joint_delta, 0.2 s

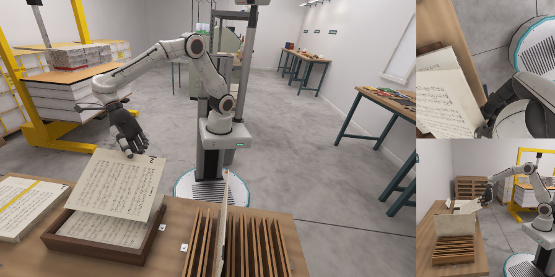R joints 65 28 89 -115 -94 -67, 480 -429 180, 85 42 -30, -37 10 -92, 0, tips 23 57 176, 33 76 178, 6 77 177, -17 69 171, -40 75 155. Torso joints 453. Camera 1087 -243 616, -85 15 -51, 14 99 5

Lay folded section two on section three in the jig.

R499527523496561436500t502530487i496479491m501493496r500500500
